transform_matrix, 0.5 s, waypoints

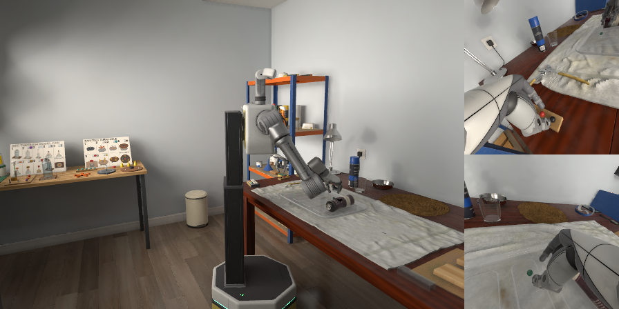R 514 0 75, 12 32 -94, 94 -35 0, 19, tips 15 26 134, 16 75 135, 7 47 80, -11 43 71. L 286 562 73, -5 -25 -97, -98 18 1, 12, tips 15 -31 134, 16 -70 136, 7 -47 80, -11 -44 72. Base. Camera -145 -1745 660, 1 98 -19, 100 -2 -2
right matrix: 0.330 0.936 0.123 0.514 0.879 -0.352 0.322 0.000 0.345 0.001 -0.939 0.075; gripper: 0.019; thumb: 0.015 0.026 0.134; index: 0.016 0.075 0.135; middle: 0.007 0.047 0.080; ring: -0.011 0.043 0.071
left matrix: -0.172 -0.984 -0.052 0.286 -0.951 0.179 -0.252 0.562 0.258 0.006 -0.966 0.073; gripper: 0.012; thumb: 0.015 -0.031 0.134; index: 0.016 -0.070 0.136; middle: 0.007 -0.047 0.080; ring: -0.011 -0.044 0.072
base: 0.000 0.000 0.000

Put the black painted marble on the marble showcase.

right matrix: 0.331 0.936 0.120 0.520 0.880 -0.352 0.319 0.015 0.341 0.000 -0.940 0.032; gripper: 0.018; thumb: 0.014 0.026 0.134; index: 0.016 0.074 0.135; middle: 0.007 0.047 0.081
left matrix: -0.173 -0.984 -0.046 0.285 -0.950 0.179 -0.255 0.553 0.259 0.000 -0.966 0.030; thumb: 0.015 -0.030 0.134; index: 0.016 -0.071 0.135; middle: 0.007 -0.047 0.081
